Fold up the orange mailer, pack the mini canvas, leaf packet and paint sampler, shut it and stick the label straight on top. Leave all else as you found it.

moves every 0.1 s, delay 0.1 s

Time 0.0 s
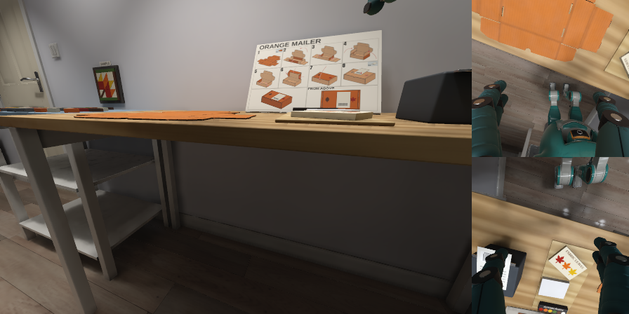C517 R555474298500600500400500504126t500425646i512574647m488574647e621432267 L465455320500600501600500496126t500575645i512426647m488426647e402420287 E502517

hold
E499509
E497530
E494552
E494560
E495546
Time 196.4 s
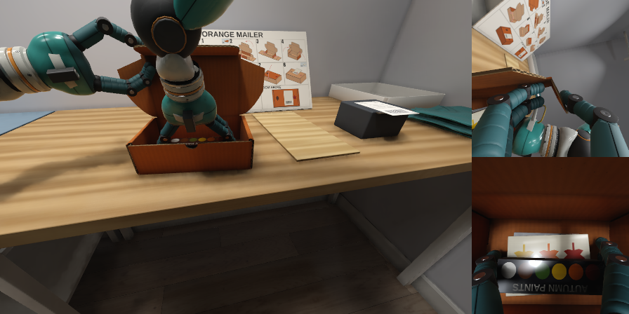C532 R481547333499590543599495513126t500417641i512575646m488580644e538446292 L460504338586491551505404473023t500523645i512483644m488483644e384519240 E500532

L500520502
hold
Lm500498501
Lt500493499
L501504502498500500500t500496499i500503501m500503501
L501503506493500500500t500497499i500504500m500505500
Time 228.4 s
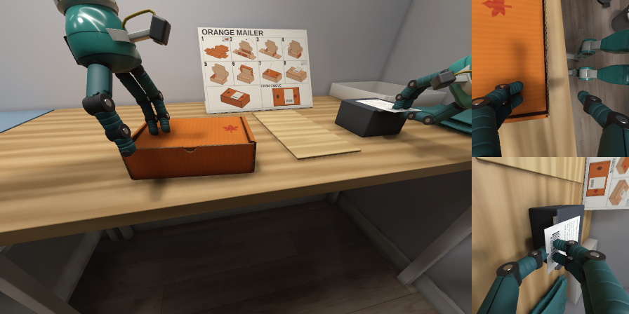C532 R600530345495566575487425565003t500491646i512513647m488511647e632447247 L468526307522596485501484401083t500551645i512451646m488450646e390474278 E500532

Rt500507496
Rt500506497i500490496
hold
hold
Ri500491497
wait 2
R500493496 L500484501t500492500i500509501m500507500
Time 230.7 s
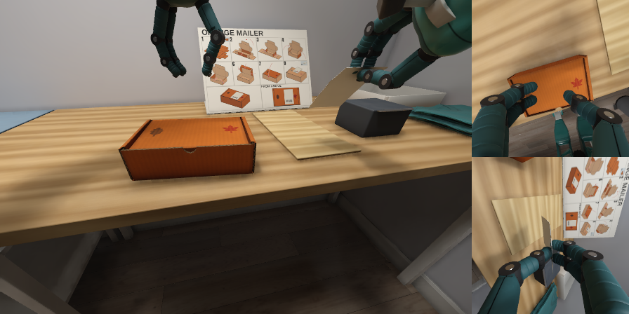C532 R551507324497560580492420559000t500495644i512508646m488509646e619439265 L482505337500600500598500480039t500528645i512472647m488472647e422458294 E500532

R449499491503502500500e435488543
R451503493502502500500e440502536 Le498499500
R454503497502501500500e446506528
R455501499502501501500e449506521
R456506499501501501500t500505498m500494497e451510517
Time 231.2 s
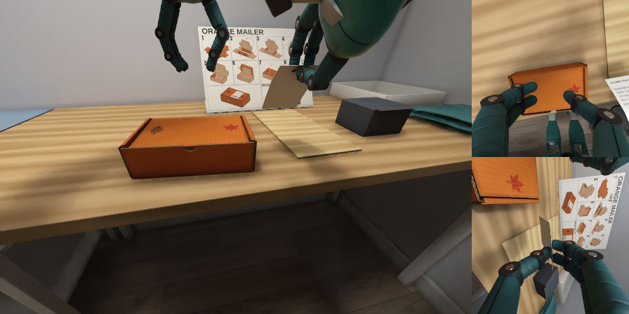C532 R524506320499555583493417555000t500495644i512508646m488509646e586432286 L483503339498600500599502488039t500528645i512472647m488472647e424456295 E500532

R456504500502501500500
R457504500502501500500 L500500500
R457505500502501501500
R457503500503501501500
R457504500
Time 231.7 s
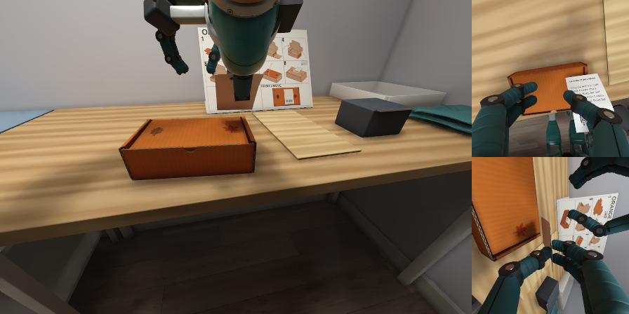C532 R500509320501552585495415552000t500495645i512508646m488508645e559438293 L483505339498600500599502488039t500528645i512472647m488472647e424457295 E500532

R467503500501500500500
R485502500501500500500
hold
R501500500
hold
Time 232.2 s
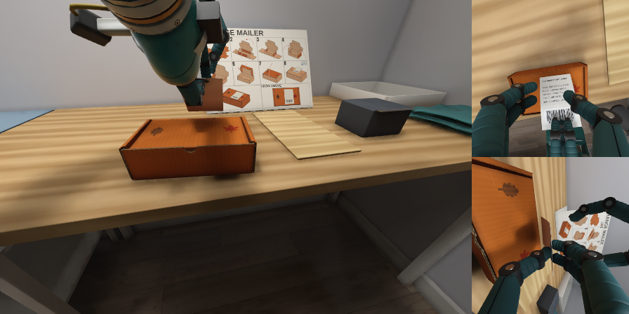C532 R487511320502550587496413550000t500495645i512508646m488508645e546442293 L483505339498600500599502488039t500528645i512472647m488472647e424456295 E500532

R500504499
R500511498499498500500
R500516496498497500500 L500501500
R501518492497499500500 L501503500
R500516491497500500500 L502509499
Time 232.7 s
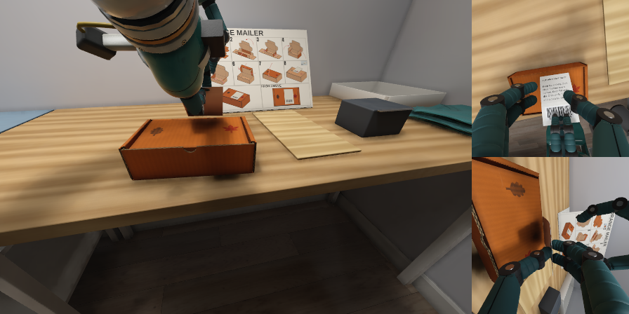C532 R487515319499551586495414551000t500495645i512508646m488508645e546444293 L483505339498600500599502488039t500528645i512472647m488472647e424457295 E500532

R500512494497500499500 L503518498
R500509497497500499500 L505524497
R500508498496500500500 L505526496
R500506499 L504520497
R501502500499500500500 L502510499
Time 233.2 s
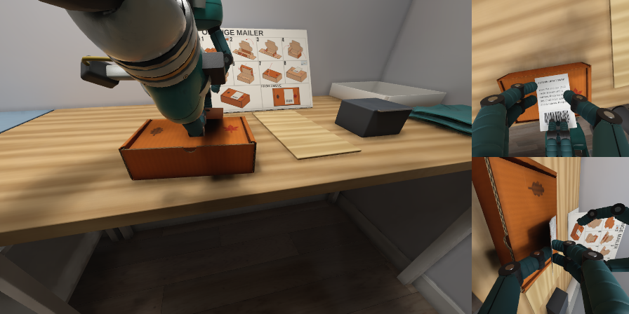C532 R487521316500556583494418556000t500495645i512508646m488508645e545448294 L485515338498600500599502487039t500529645i512472647m488472647e425462295 E500532

hold
R500500499 L500500500500499500500
hold
hold
R500501501497500500500 L500502497
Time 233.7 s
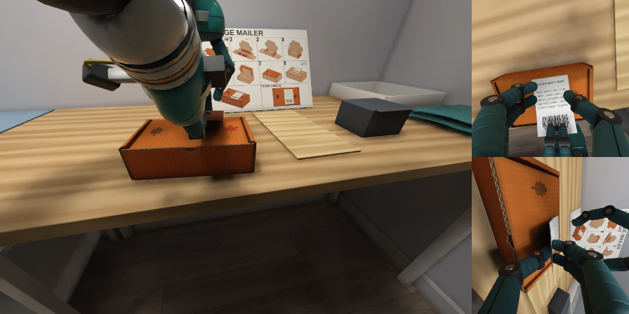C532 R487522316500557582494418557000t500495645i512508646m488508645e545448294 L486517338498600500599502488039t500528645i512472647m488472647e425463295 E500532

R499502501495500499500 L501504494
R499502501494500499500 L501505493
R499503501494500499500 L500506493
R500503501493500499500 L500508492
R500503501491500499500 L501509492
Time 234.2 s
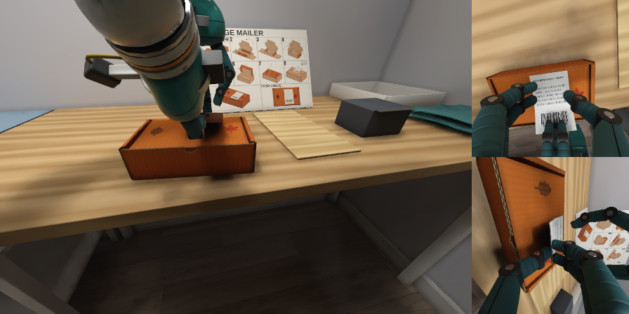C532 R487523316501564577493423564000t500495645i512508646m488508645e547448294 L486519335498600500599502488039t500529645i512472647m488472647e423464295 E500532

R500504502489500499500 L501511491
R499504502489500500500 L501512491
R499502501493499500500 L500512495
L500511499
L500511500
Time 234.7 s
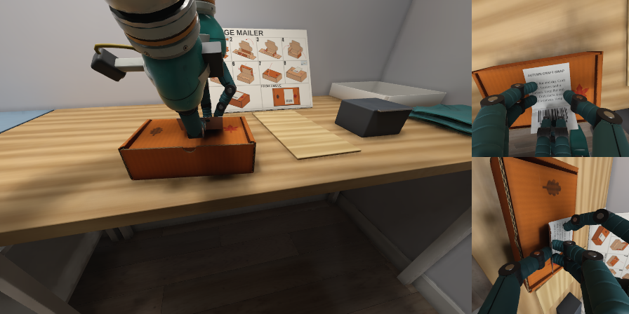C532 R486526316501576565492435576000t500495645i512508646m488508645e551447295 L486525331498600500599502488039t500528645i512472647m488472647e421467294 E500532

L500510500
L500507500
L499507500
Lt500501501m500501500
Lt500502501
